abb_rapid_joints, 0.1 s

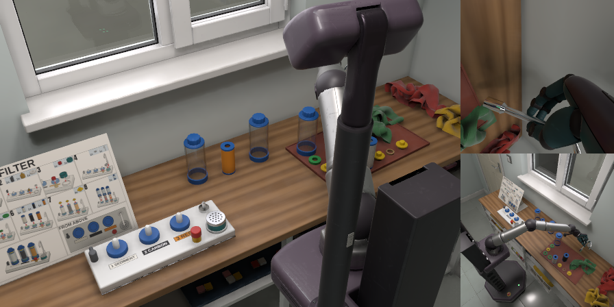R joints 29 68 -12 38 -13 31 -57, 688 -506 954, -13 -83 -55, 91 12 -40, 5, tips 15 37 124, 24 57 125, 6 57 125, -10 43 56, -22 42 51. Torso joints 667. Base. Camera -507 595 1868, 70 -37 -61, -49 -87 -4
MoveAbsJ [28.8,67.6,-12.0,38.0,-12.8,31.4,-56.8], vmax, fine, tool0;
g_MoveTo 5.3;
Set_thumb [14.8,36.9,123.7];
Set_index [24.0,57.1,124.7];
Set_middle [5.8,57.3,124.9];
Set_ring [-10.0,42.5,55.9];
Set_little [-21.9,41.8,50.8];
Set_torso [666.7];
Set_base [0.0,0.0,0.0];

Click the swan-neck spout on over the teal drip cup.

MoveAbsJ [25.9,63.6,-12.5,44.0,-14.0,31.5,-57.6], vmax, fine, tool0;
g_MoveTo 0.0;
Set_thumb [15.3,50.0,118.8];
Set_index [22.7,50.6,122.4];
Set_middle [5.5,50.3,121.8];
Set_ring [-10.5,42.1,56.5];
Set_little [-21.2,41.0,51.4];
Set_base [0.0,-0.1,0.0];
